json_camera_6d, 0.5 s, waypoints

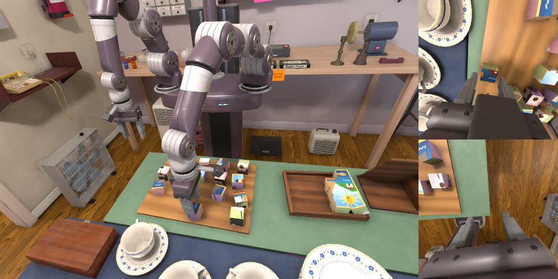R -300 -20 842, 9 80 60, -99 1 14, 60. L -51 189 633, 9 80 59, 25 -59 77, 49. Base. Camera 1357, -9 -80 -59
{"right": {"position": [-0.300, -0.020, 0.842], "rotation": [-0.101, 0.602, -0.792, -0.991, 0.013, 0.136], "gripper": 0.060}, "left": {"position": [-0.051, 0.189, 0.633], "rotation": [-0.965, -0.072, 0.254, 0.246, -0.593, 0.767], "gripper": 0.049}, "base": [0.000, 0.000, 0.000]}

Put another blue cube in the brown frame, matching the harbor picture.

{"right": {"position": [-0.299, -0.020, 0.842], "rotation": [-0.101, 0.603, -0.791, -0.991, 0.012, 0.135], "gripper": 0.060}, "left": {"position": [-0.049, 0.208, 0.647], "rotation": [-0.963, -0.078, 0.257, 0.253, -0.589, 0.768], "gripper": 0.049}, "base": [0.000, 0.000, 0.000]}
